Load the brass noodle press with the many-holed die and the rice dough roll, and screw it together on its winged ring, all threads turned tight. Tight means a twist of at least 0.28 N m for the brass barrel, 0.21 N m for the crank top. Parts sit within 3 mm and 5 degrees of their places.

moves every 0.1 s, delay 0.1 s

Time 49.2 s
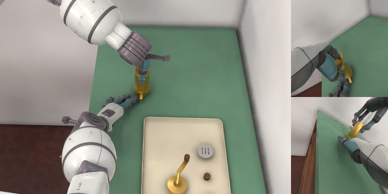C550 R475790458511598517552480583036t573628592i537678619m506690626e466690324 L499756494499600499480499402044t522479653i531415655m505416654e396669524

L500505500500552499500e461505542
L500505500499552499500e462510540
L499505500499552500500e464514537
L499505500499549499500e470517531
L499505501499543499500e476518525
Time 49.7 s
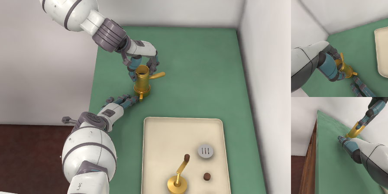C550 R475790458511598517552480583036t573628592i537678619m506690626e466690324 L500756493498600500409499458044t523479653i531415655m505416654e379673542

L499505501499538499500t500470494e481521521
L499505501499535500500e487521516
L499505502499534500500e492524513
L500505502499533500500e496529511
L500505502499533500500
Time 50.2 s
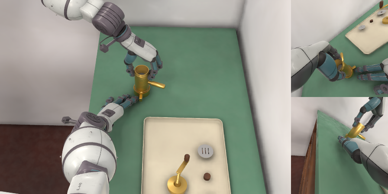C550 R475790458511598517552480583036t573628592i537678619m506690626e466690324 L499756492499600501403499524044t522479653i531414655m505415654e374684550

Rm499493507 L500505502499534500500e504559509
L500505502500534500500e510569504
L500505503500538500500e519569494
L500505502500542501500e528563482
L499505501499537501500e528545479
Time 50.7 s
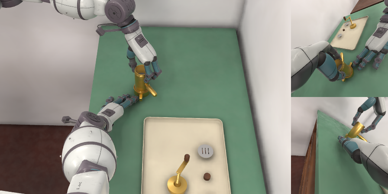C550 R475790458511598517552480583035t573628592i537678619m506689626e466690324 L499756492501600501437499578044t522479653i531414655m505415654e381714548

Rm500494507 L500505502499521501500t499471494e517521486
L500505501500507501500
hold
hold
L501503502t501482497i499512497m501507498
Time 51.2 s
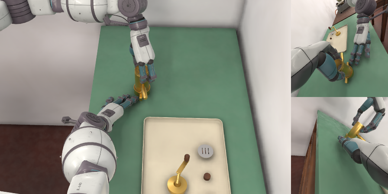C550 R475790458511598517552480583036t573628592i537678619m506690626e466690324 L499756492500600500459500591044t520479653i531414655m505415655e386719545

L501502502t500497500i500502500m500501500
L501501501t500501500i500499500m500499500
hold
L501501501t500501500
L501501501500497500500i500500499m500499500
L501500501500483500500t500504500i500497500m500496500e486493511
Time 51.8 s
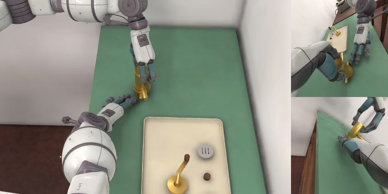C550 R475790458511598517552480583035t573628592i537678619m506690626e466690324 L499756492500600500459500591048t521481653i531412655m505413655e385719545

L501500501500467500500t500506499i499489499m500489499e475486519
L500499501500460500500t500508500i499487500m500488500
Rm499494506 L501500501500460499500t501503500i499492500e478483515
L502501501499461499500t501499500m501497500
L501500500499462499500t500496500e488477507
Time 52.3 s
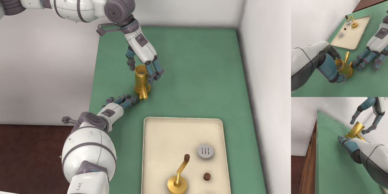C550 R475790458511598517552480583035t573628592i537678619m506689626e466690324 L499756493499600501415498552068t521488653i530400655m505400655e375711553

L500500500500463499500t500496500
L500499500500463499500e502480498
L501501501500461499500
L502500501501458499500
L501500501501454500500e524489483
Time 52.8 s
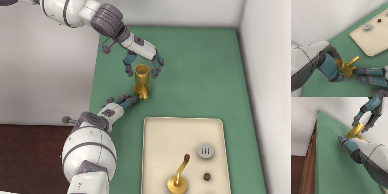C550 R475790458511598517552480583035t573628592i537678619m506690625e466690324 L499756493499600499400499492064t521484653i530400655m506400654e375703552

L501501500501451500500e529487478
L501501501501449500500
L501499501501448501500e539493467
L500501501501448502500e541496463
L500500500501448502500e539482459
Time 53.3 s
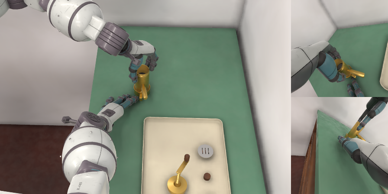C550 R475790458511598517552480583035t573628592i537678619m506690625e466690324 L499756494500600497451498413064t521484653i530400655m506400654e394699537

L499502499502448502500e535462454
L499499499502448502500
L499498500502448502500
Re501494505 L499502501500448502500e526460447
L500501501500448501500e523452447
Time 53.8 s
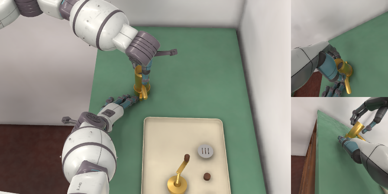C550 R475790458511598516552480583036t573628592i537678619m506690625e467690325 L499756494501600498533498406064t521484653i530400655m506400654e407693521

Rm500494507 L499493501501444500500e519466452
L500496499501461501500e513494471
L501500502500484501500e507502489
hold
L500500500
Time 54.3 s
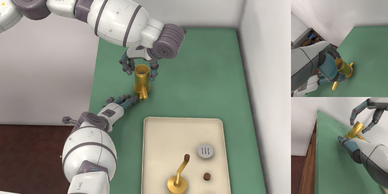C550 R475790458511598517552480583035t573628592i537678619m506690626e466690324 L498756494501600499586499450064t521484653i530400655m506400654e415681504

L500500499500500501500
hold
Lt500498500i500503500m500502500
L500500502t500495500i500505500m500505500
Li500505500
